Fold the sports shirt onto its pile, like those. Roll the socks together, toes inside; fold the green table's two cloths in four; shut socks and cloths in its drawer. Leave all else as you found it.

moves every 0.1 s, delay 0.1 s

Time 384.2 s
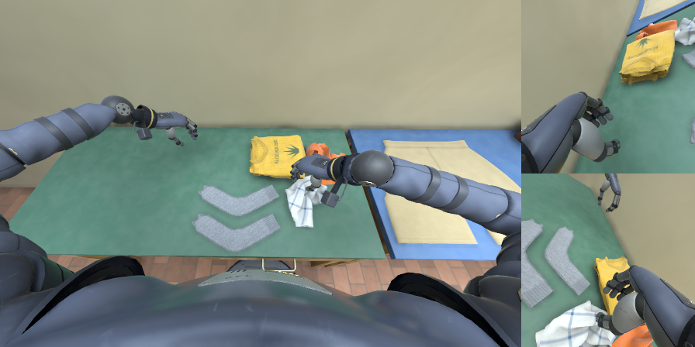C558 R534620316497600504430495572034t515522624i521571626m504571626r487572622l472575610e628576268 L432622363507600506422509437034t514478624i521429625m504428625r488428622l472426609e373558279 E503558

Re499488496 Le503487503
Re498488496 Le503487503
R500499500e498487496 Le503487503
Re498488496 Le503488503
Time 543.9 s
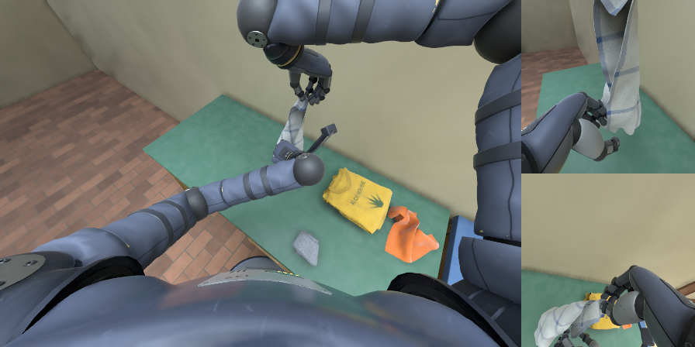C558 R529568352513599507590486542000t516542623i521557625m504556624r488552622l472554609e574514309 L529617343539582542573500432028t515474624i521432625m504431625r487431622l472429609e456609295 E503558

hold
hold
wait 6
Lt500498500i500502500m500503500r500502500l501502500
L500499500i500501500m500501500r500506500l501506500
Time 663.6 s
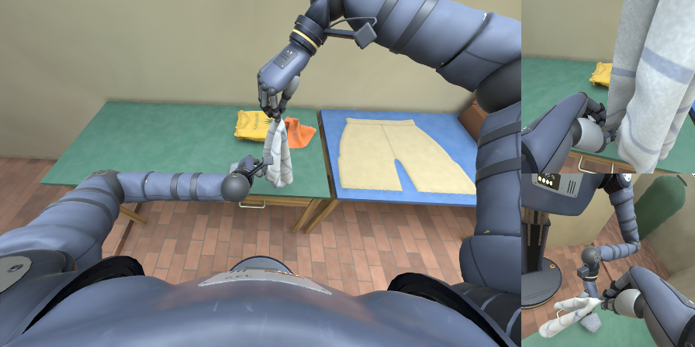C558 R511569336500600500416500446000t513545625i522552626m503550626r488547622l472549609e593532308 L502633336552582524541500409001t515459623i521444625m504442625r487445622l472444609e408594298 E503558

Lt501491497i500505498m500503499l500501500
Ll500502500
Li499506498
Lm500501500r500501500
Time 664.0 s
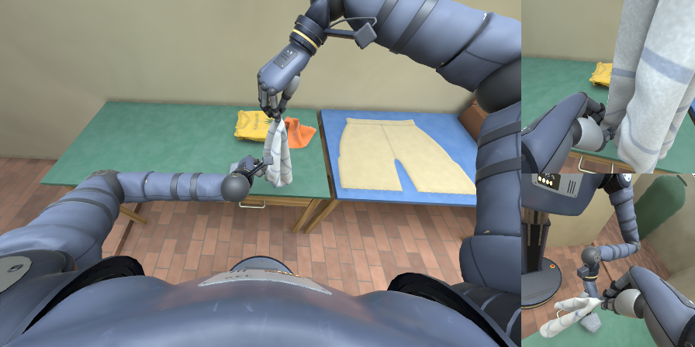C558 R511569336500600500416500446000t513545625i522552626m503550626r488547622l472549609e593532308 L502633336552582524541500409000t515456622i522444625m504445624r487447622l472445609e408594298 E503558

hold
hold
hold
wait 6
R509502497500499500500e507498496 L498495499500504502500
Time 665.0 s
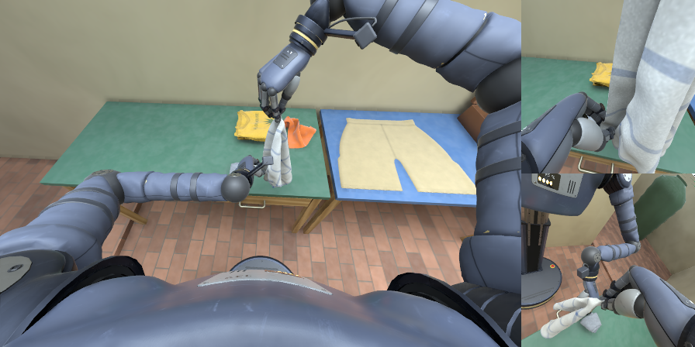C558 R511569336500600500416500446000t513545625i522552626m503550626r488547622l472549609e593532308 L502633336552582524541500409000t515456622i521444625m504445624r487448622l472446609e408594298 E503558

R517505495500498500500 L496489499499509504500t502493497
R522506494500497500500 L496487498499511506500e490480507
R522506494500497500500 L497487498499511506500
R522506494500497500500 L496487498499510506500
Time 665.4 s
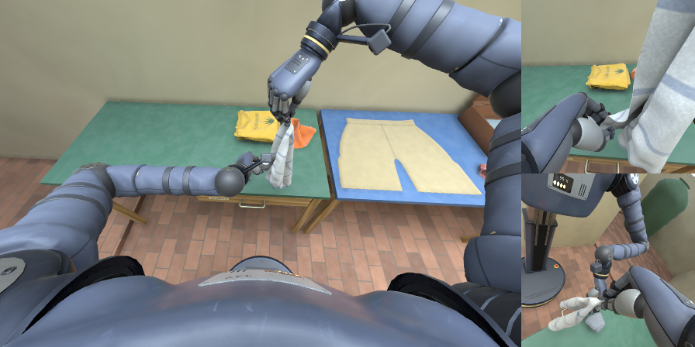C558 R518572334500600500417500444000t513545625i522552626m503550626r488547622l472549609e598533306 L501629335549585517530501405000t515456622i521444625m504445624r487448622l472446609e405589300 E503558

R521506494500497500500 L496487499499510506500
R520505494500497500500 L496487499499511506500
R521505494500497500500 L496487499499511506500
R521506494500497500500 L496487498499510506500
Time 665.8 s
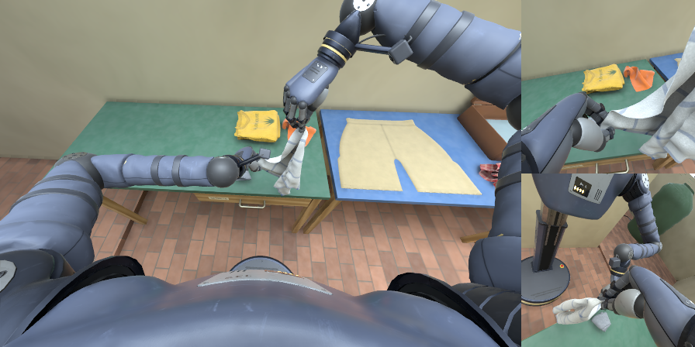C558 R527574332500600500420500440000t513545625i522552626m503550626r488547622l472549609e605536302 L499624335543590508515502401000t515455622i521444625m504445624r487448622l472446609e401582302 E503558

R521506494500497500500e514502489 L497487498498510506500
R521506494e513500489 L497487498498511505500
R521506494499498500500 L497487498499511505500
R519508494499497500500 L500487497500510506500e499483506
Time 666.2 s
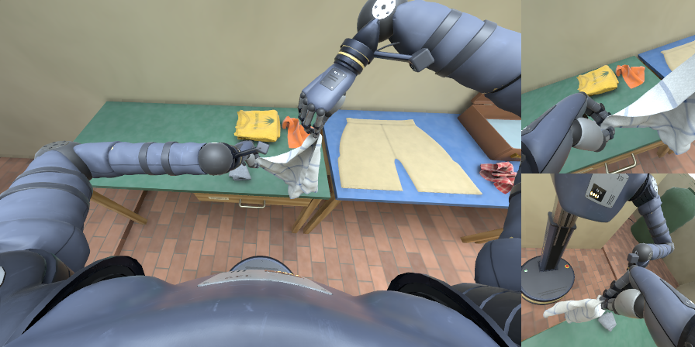C558 R536576330500600500422500437000t513545625i522552626m503550626r488547622l472549609e611537297 L497618333536593500499500400000t515455622i521444625m504445624r487448622l472446609e399575303 E503558

R517511494500497499500 L504486496502510507500e504483509
R517513494500497499500 L506486494502510507500e505486509
R517513495 L507487494502510506500e507487509
R516513494500498500500 L507486494502511506500
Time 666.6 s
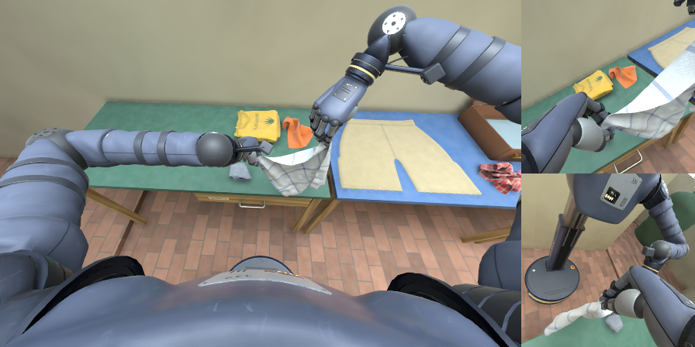C558 R544581327500600500425500434000t513545625i522552626m503550626r488547622l472549609e616539293 L499613331527596497484502401000t515455622i521444625m504445624r487448622l472446609e400568306 E503558

R516514494500497500500 L506486494502511507500
R517513494500497500500 L506486493502510507500
R517513494500498500500 L506487493502510506500
R517513494500498500500 L506486494502510506500
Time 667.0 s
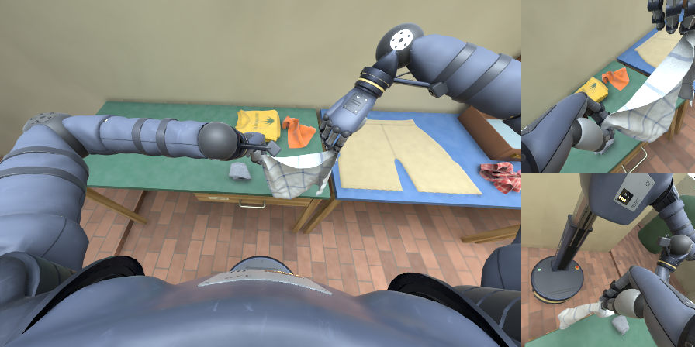C558 R551587325500600500427500432000t513545625i522552626m503550626r488547622l472549609e620542289 L501607329517599497469502405000t515455622i521444625m504445624r487448622l472446609e403562310 E503558

R516513495500497500500 L506486494502510506500
R516513495 L506487494502510507500
R516513494500498500500 L506487494502510507500
R517513494500497500500 L506486494502511506500
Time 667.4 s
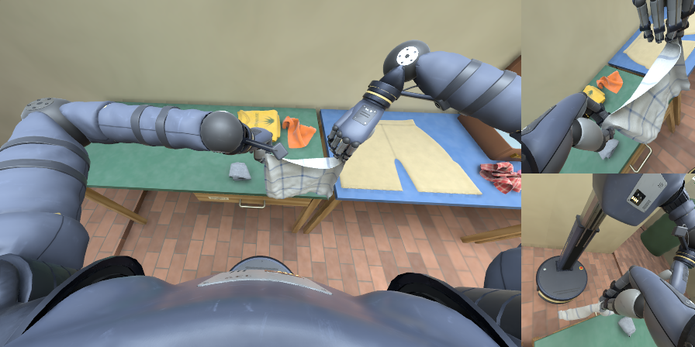C558 R558593322500600500429500429000t513545625i522552626m503550626r488547622l472549609e624545285 L503601326507600498455502411000t514455622i521443625m504445624r487448622l472446609e407557313 E503558

R516512495e505501492 L506487494502510506500
R509508497500499499500 L504492496501506504500
hold
hold
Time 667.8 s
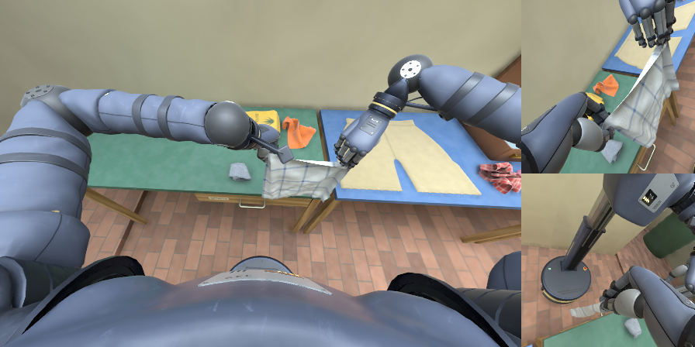C558 R563598321500600500431500428000t513545625i522552626m503550626r488547622l472549609e626547281 L505598324499600500445500417000t514455622i521443625m504445624r487448622l472446609e410552316 E503558

R499499500
hold
hold
hold
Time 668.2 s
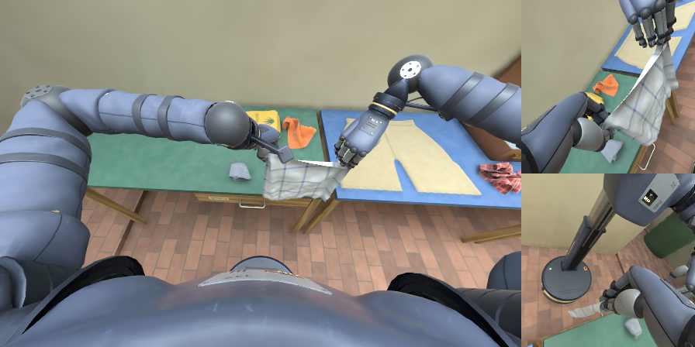C558 R563597321500600500431500428000t513545625i522552626m503550626r488547622l472549609e626547281 L505598324500600500445500417000t514455622i521443625m504445624r487448622l472446609e411552315 E503558

hold
hold
hold
hold
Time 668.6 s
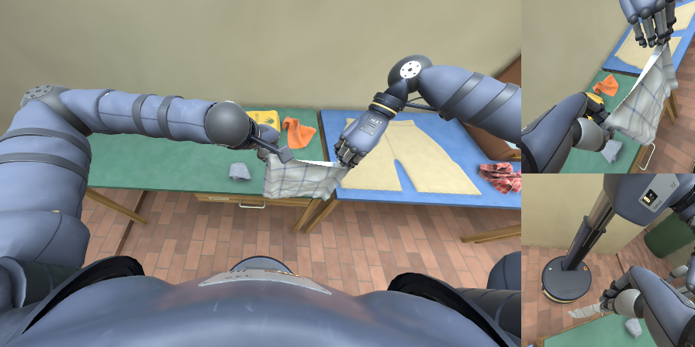C558 R563597321500600500431500428000t513545625i522552626m503550626r488547622l472549609e626547281 L505598324500600500445500417000t514455622i521443625m504445624r487448622l472446609e410552315 E503558

hold
hold
hold
hold
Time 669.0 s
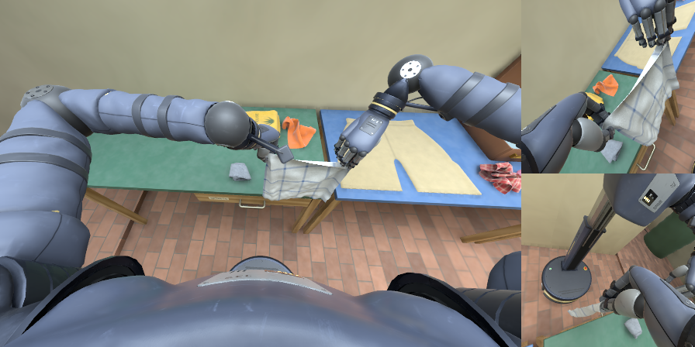C558 R563597321500600500431500428000t513545625i522552626m503550626r488547622l472549609e626547281 L505598324500600500445500417000t514455622i521443625m504445624r487448622l472446609e410552316 E503558

hold
hold
hold
hold
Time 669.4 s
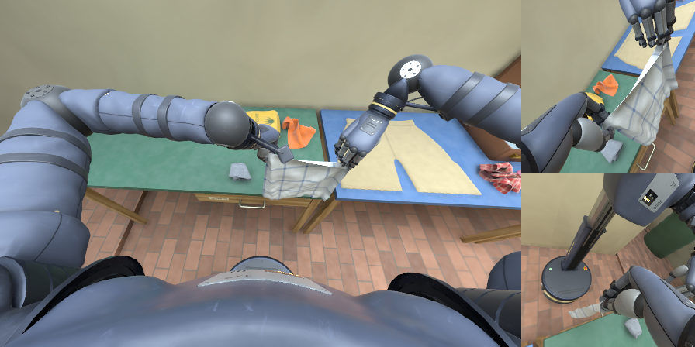C558 R563597321500600500431500428000t513545625i522552626m503550626r488547622l472549609e626547281 L505598324500600500445500417000t514455622i521443625m504445624r487448622l472446609e410552316 E503558

hold
hold
hold
hold
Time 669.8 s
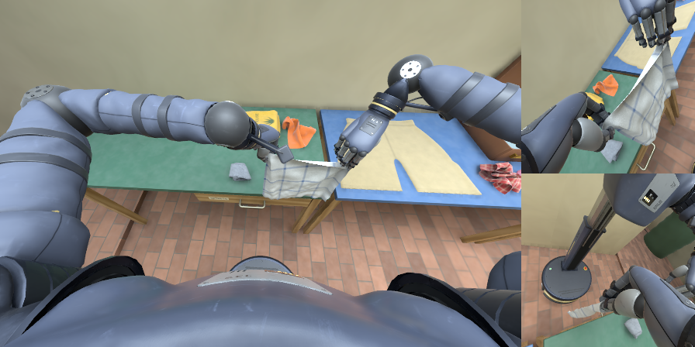C558 R563597321500600500431500428000t513545625i522552626m503550626r488547622l472549609e626547281 L505598324500600500445500417000t514455622i521443625m504445624r487448622l472446609e410552316 E503558

hold
hold
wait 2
R500504500e500504499 L500504499e500503500
R500511500e500511500 L500511499e500509500
